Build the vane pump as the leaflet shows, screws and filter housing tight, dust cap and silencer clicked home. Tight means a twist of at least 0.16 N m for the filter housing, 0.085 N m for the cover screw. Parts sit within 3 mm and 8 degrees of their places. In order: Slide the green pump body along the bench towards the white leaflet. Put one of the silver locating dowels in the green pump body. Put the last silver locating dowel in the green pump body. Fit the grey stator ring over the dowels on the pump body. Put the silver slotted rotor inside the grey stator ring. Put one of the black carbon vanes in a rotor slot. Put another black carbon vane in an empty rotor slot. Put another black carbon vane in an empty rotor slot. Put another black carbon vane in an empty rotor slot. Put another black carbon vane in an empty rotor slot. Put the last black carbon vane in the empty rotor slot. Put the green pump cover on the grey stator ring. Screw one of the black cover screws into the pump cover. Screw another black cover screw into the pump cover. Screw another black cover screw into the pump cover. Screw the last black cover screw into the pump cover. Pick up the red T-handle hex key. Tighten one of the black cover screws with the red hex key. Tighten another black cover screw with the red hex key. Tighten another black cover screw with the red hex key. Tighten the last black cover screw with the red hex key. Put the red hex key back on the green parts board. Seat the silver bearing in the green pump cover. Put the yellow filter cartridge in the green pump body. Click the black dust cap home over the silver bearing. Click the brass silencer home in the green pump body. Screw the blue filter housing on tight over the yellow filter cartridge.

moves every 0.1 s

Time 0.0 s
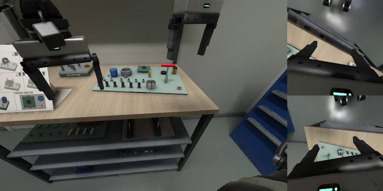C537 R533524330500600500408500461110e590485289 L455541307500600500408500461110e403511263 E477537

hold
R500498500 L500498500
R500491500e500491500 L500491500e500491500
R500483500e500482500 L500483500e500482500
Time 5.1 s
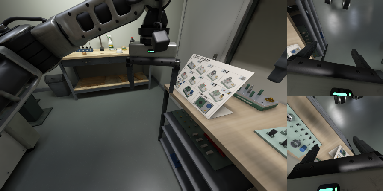C534 R584525295500600500402500518110e609485229 L505542317500600500402500518110e438512310 E510534

B500500522
R501500500 L501500500 B500500511
R501500499 B503500503
B511500500
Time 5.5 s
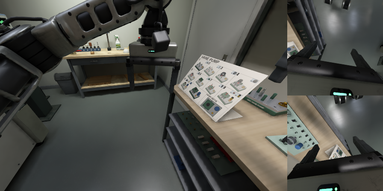C534 R584525295500600500402500518110e609486229 L506542317500600500402500518110e438512310 E510534

L501500501 B522500501
B533500502
B543500503
B551500504
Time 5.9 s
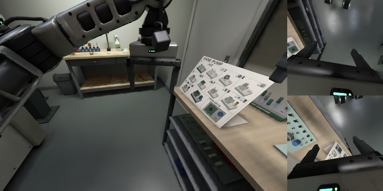C534 R584525295500600500402500518110e609486229 L506542318500600500402500518110e439512310 E510534

B557500504
B562500504
B567501505
B569501505
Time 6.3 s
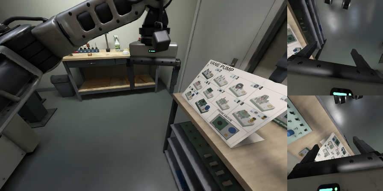C534 R584525295500600500402500518110e609486229 L506542318500600500402500518110e439512310 E510534

R500500501 B569500505
B568500505
B565500504
B560500504
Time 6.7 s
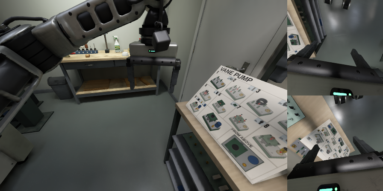C534 R584525295500600500402500518110e609486229 L506542317500600500402500518110e438512310 E510534

B554500504
B547501503
B539500502
B529500502
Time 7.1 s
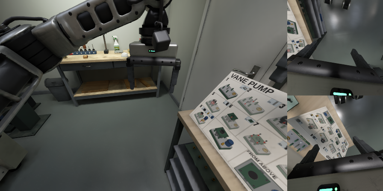C535 R584525295500600500402500518110e609485229 L506542317500600500402500518110e439512309 E510534

B519500502
hold
hold
hold
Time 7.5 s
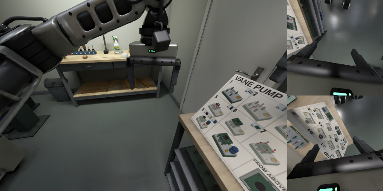C535 R584525295500600500402500518110e609486229 L506542317500600500402500518110e439512310 E510534

hold
hold
R514506503500508500500
R530513505500516500500
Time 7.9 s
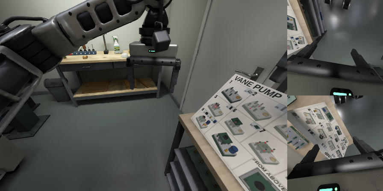C534 R586526295500600500402500522110e610486229 L506542317500600500402500518110e439512310 E510534

R545519508500523500500
R553523510500527500460
R557524508500530500460
R558525506500531500460
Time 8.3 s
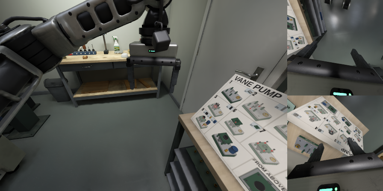C534 R607535299499600500418500557070e614492228 L506542317500600500402500518110e439512310 E510534

R558525504500530499460
R558525502500530499477
R558525499500531499500
R558525495500531499500
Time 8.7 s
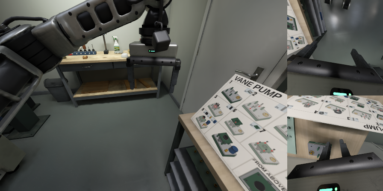C534 R631545299499600500450500587030e618498229 L506542317500600500402500518110e439512310 E510534

R557525491500530499500
R556525486500530499500
R554526481500530499500
R552526477500530500500
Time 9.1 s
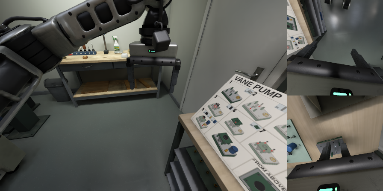C534 R655556293500600499493501600030e621504230 L506542317500600500402500518110e439512310 E510534

R549530475501531500500
R546535475500531499500
R539542479500530499500
R531547484500529499500
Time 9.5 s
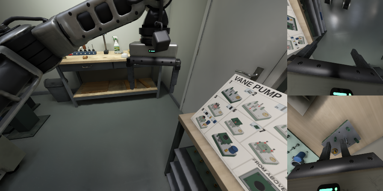C534 R674571283499600500537501593030e624512232 L506542318500600500402500518110e439512310 E510534

R520545490500525499500
R510536495500519499500
R503520498501510499500
R501507500
